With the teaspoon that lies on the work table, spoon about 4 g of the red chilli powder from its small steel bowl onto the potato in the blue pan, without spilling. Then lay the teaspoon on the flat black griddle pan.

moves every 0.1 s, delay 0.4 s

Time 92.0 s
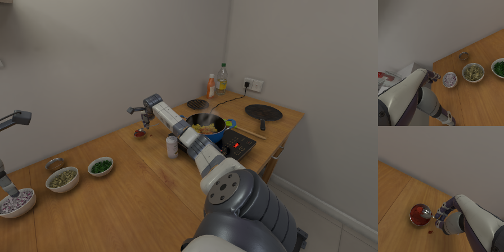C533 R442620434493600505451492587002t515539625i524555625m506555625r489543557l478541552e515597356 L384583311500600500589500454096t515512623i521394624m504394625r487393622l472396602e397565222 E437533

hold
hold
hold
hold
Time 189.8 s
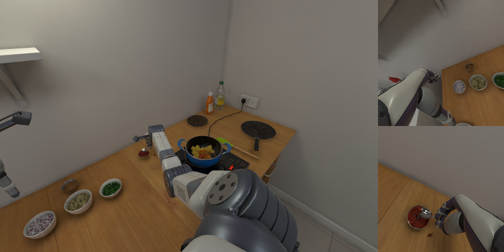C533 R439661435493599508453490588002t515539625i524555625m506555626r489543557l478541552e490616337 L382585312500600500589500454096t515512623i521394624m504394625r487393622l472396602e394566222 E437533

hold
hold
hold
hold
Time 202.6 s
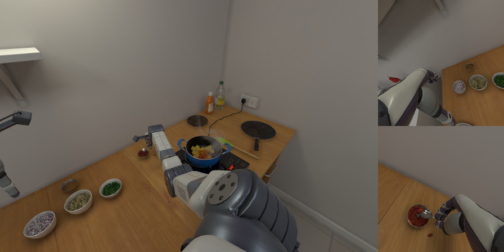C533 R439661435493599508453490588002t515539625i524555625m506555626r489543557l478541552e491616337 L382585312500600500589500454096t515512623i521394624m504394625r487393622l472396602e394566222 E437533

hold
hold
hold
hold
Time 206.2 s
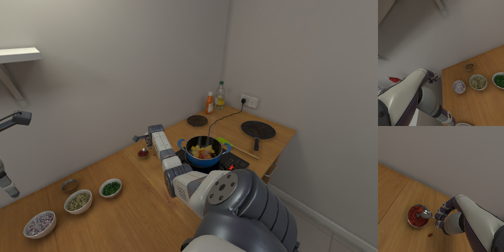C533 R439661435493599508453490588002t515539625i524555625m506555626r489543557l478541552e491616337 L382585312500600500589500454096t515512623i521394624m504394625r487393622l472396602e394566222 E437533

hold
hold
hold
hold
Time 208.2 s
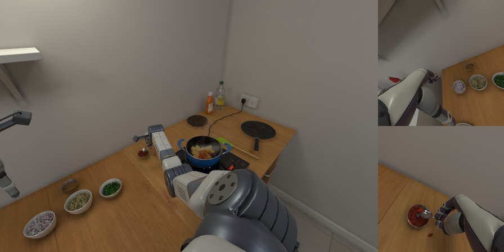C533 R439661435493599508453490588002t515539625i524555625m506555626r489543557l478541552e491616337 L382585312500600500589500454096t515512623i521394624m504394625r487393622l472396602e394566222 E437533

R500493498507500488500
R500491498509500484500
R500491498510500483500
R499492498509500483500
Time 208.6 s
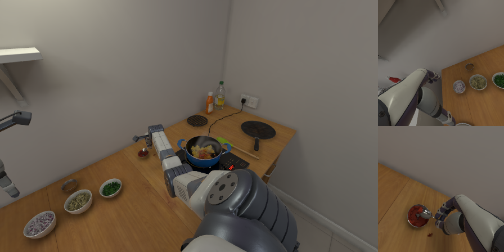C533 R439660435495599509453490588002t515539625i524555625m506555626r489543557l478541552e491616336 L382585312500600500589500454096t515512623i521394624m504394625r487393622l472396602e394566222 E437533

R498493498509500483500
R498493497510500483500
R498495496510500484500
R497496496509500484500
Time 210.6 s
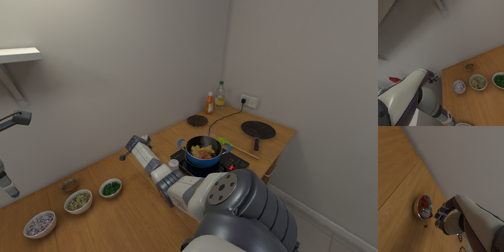C533 R439663430536588532449490585002t515539625i524555625m506555626r489543557l478541552e487619331 L382585312500600500589500454096t515512623i521394624m504394625r487393622l472396602e394566222 E437533

R498502502496500508500
R499502502495500509500
R500501502495500509500
R500501502495500509500
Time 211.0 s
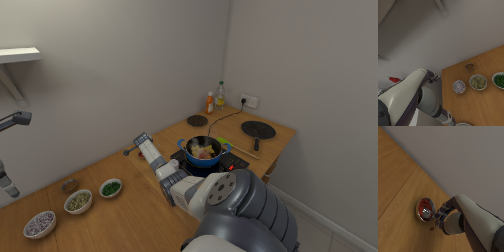C533 R438665431520595523450490586002t515539625i524555625m506555626r489543557l478541552e488619333 L382585312500600500589500454096t515512623i521394624m504394625r487393622l472396602e394566222 E437533

R501500501495500508500e500499501
R502497502496500508500
R502495502496500507500
R504493504497500506500
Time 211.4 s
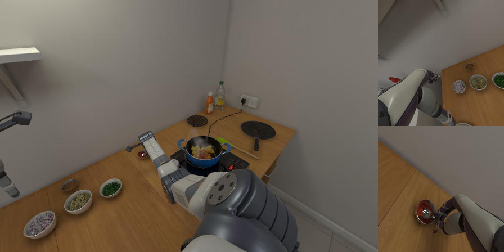C533 R437666431508598516452490587002t515539625i524555625m506555626r489543557l478541552e490618334 L382585312500600500589500454096t515512623i521394624m504394625r487393622l472396602e394566222 E437533

R504491504497500505500
R504489504498500503500
R502488504499500502500
R501492503
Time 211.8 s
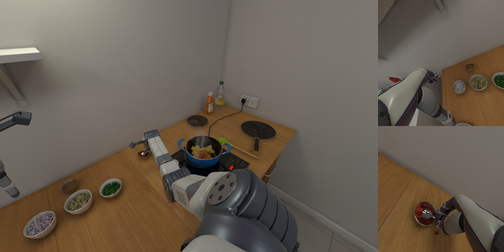C533 R437665432497599510453490588002t515539625i524555625m506555626r489543557l478541552e490618335 L382585312500600500589500454096t515512623i521394624m504394625r487393622l472396602e395566222 E437533

hold
hold
hold
hold
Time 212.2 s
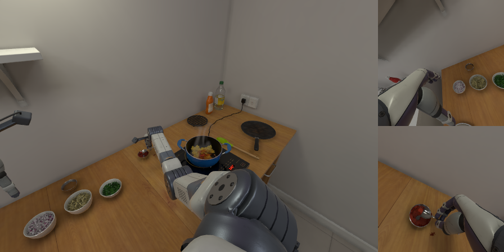C533 R438661434493599508453490588002t515539625i524555625m506555626r489543557l478541552e491617336 L382585312500600500589500454096t515512623i521394624m504394625r487393622l472396602e394566222 E437533

hold
hold
hold
hold
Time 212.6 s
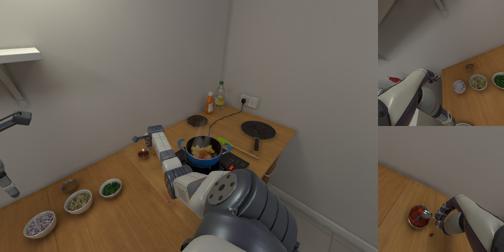C533 R438661434493599508453490588002t515539625i524555625m506555626r489543557l478541552e491617336 L382585312500600500589500454096t515512623i521394624m504394625r487393622l472396602e394566222 E437533

hold
hold
hold
hold
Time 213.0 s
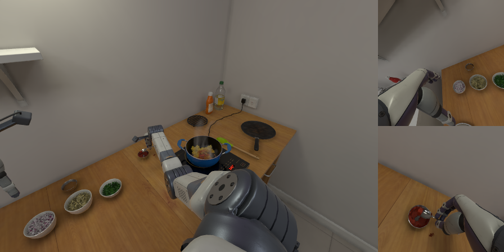C533 R438661434493599508453490588002t515539625i524555625m506555626r489543557l478541552e491617336 L382585312500600500589500454096t515512623i521394624m504394625r487393622l472396602e394566222 E437533

hold
hold
hold
hold
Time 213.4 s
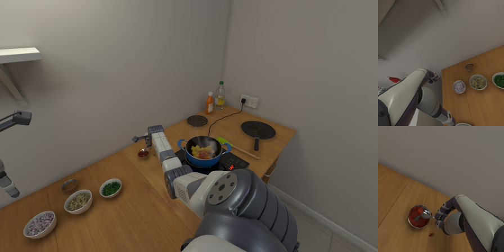C533 R438661434493599508453490588002t515539625i524555625m506555626r489543557l478541552e491617336 L382585312500600500589500454096t515512623i521394624m504394625r487393622l472396602e394566222 E437533

hold
hold
hold
hold
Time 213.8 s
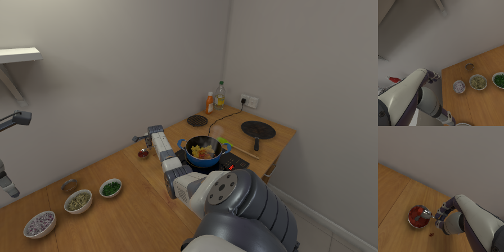C533 R438661434493599508453490588002t515539625i524555625m506555626r489543557l478541552e491617336 L382585312500600500589500454096t515512623i521394624m504394625r487393622l472396602e394566222 E437533

hold
hold
hold
hold
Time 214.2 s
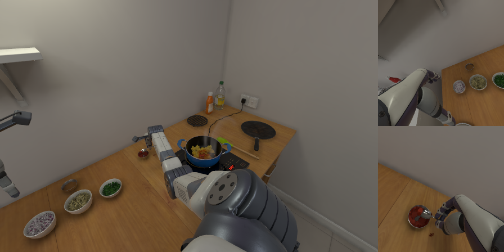C533 R438661434493599508453490588002t515539625i524555625m506555626r489543557l478541552e491617336 L382585312500600500589500454096t515512623i521394624m504394625r487393622l472396602e394566222 E437533

hold
hold
hold
hold
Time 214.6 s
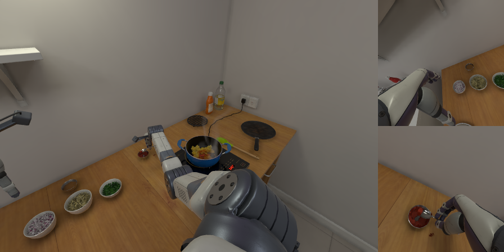C533 R438661434493599508453490588002t515539625i524555625m506555626r489543557l478541552e491617336 L382585312500600500589500454096t515512623i521394624m504394625r487393622l472396602e394566222 E437533

hold
hold
hold
hold
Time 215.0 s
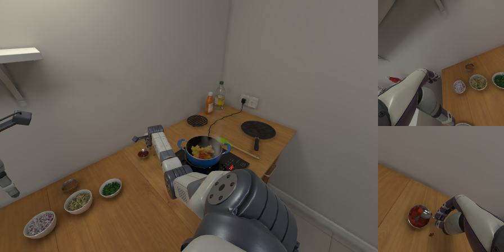C533 R438661434493599508453490588002t515539625i524555625m506555626r489543557l478541552e491617336 L382585312500600500589500454096t515512623i521394624m504394625r487393622l472396602e394566222 E437533

hold
hold
hold
hold
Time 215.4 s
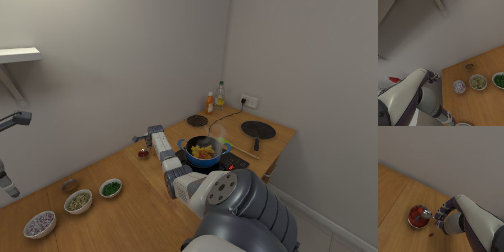C533 R438661434493599508453490588002t515539625i524555625m506555626r489543557l478541552e491617336 L382585312500600500589500454096t515512623i521394624m504394625r487393622l472396602e394566222 E437533

hold
hold
hold
hold
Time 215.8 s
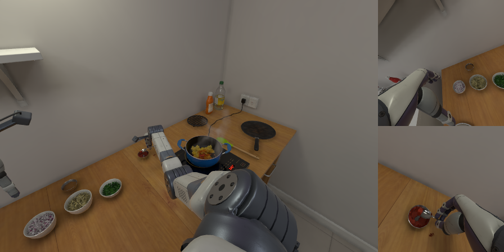C533 R438661434493599508453490588002t515539625i524555625m506555626r489543557l478541552e491617336 L382585312500600500589500454096t515512623i521394624m504394625r487393622l472396602e394566222 E437533

hold
hold
hold
hold
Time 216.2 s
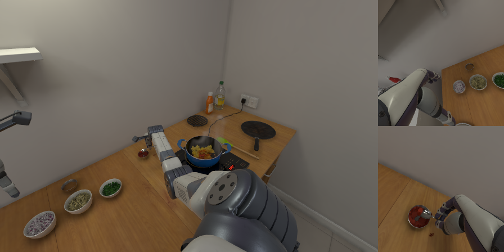C533 R438661434493599508453490588002t515539625i524555625m506555626r489543557l478541552e491617336 L382585312500600500589500454096t515512623i521394624m504394625r487393622l472396602e394566222 E437533

hold
hold
hold
hold
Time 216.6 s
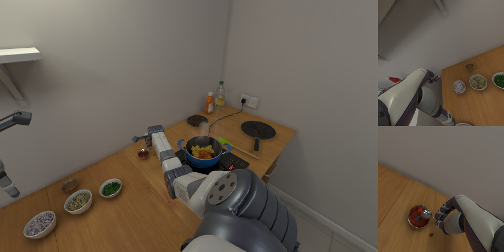C533 R438661434493599508453490588002t515539625i524555625m506555626r489543557l478541552e491617336 L382585312500600500589500454096t515512623i521394624m504394625r487393622l472396602e394566222 E437533

hold
hold
hold
hold
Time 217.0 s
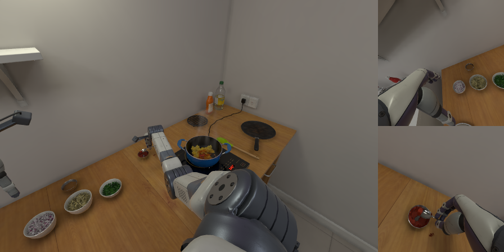C533 R438661434493599508453490588002t515539625i524555625m506555626r489543557l478541552e491617336 L382585312500600500589500454096t515512623i521394624m504394625r487393622l472396602e394566222 E437533

hold
hold
hold
hold
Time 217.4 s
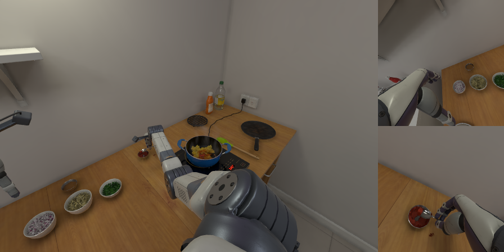C533 R438661434493599508453490588002t515539625i524555625m506555626r489543557l478541552e491617336 L382585312500600500589500454096t515512623i521394624m504394625r487393622l472396602e394566222 E437533

hold
hold
hold
hold
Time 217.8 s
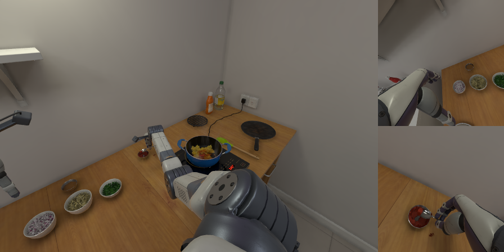C533 R438661434493599508453490588002t515539625i524555625m506555626r489543557l478541552e491617336 L382585312500600500589500454096t515512623i521394624m504394625r487393622l472396602e394566222 E437533

hold
hold
hold
hold
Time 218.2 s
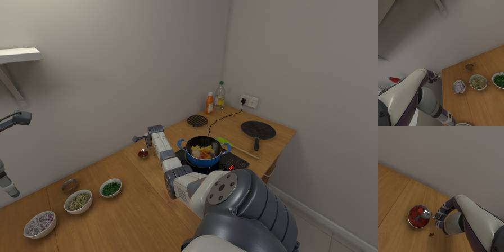C533 R438661434493599508453490588002t515539625i524555625m506555626r489543557l478541552e491617336 L382585312500600500589500454096t515512623i521394624m504394625r487393622l472396602e394566222 E437533

hold
hold
hold
hold
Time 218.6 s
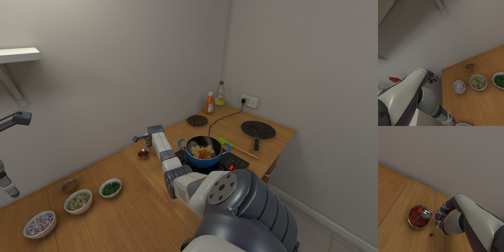C533 R438661434493599508453490588002t515539625i524555625m506555626r489543557l478541552e491617336 L382585312500600500589500454096t515512623i521394624m504394625r487393622l472396602e394566222 E437533

hold
hold
hold
hold
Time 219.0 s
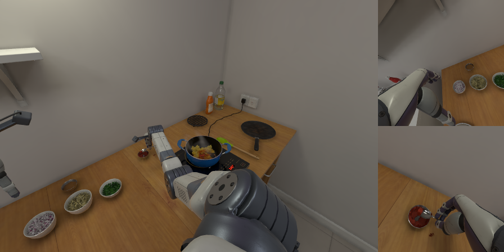C533 R438661434493599508453490588002t515539625i524555625m506555626r489543557l478541552e491617336 L382585312500600500589500454096t515512623i521394624m504394625r487393622l472396602e394566222 E437533

hold
hold
hold
hold
